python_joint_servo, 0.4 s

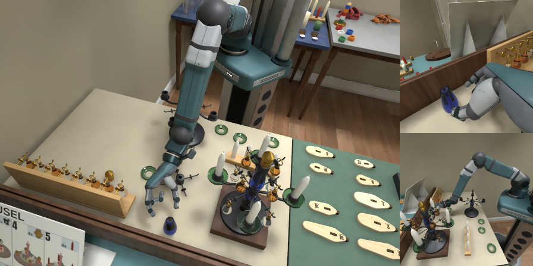R joints -33 60 94 -34 63, 625 412 65, 16 75 -64, 98 -22 0, 36, tips 15 11 124, 15 83 125, 6 43 74. Torso joints 651. Base. Camera 776 728 785, -43 -53 -73, -83 56 8
arm.servo_j([-0.577, 1.051, 1.646, -0.588, 1.105])
arm.gripper.move(0.036)
arm.move_thumb(0.015, 0.011, 0.124)
arm.move_index(0.015, 0.083, 0.125)
arm.move_middle(0.006, 0.043, 0.074)
torso.move(0.651)
base.move(0.000, 0.000, 0.000)

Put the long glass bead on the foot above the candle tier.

arm.servo_j([-0.614, 1.173, 1.479, -0.543, 1.104])
arm.gripper.move(0.037)
arm.move_index(0.014, 0.083, 0.125)
arm.move_middle(0.006, 0.043, 0.073)
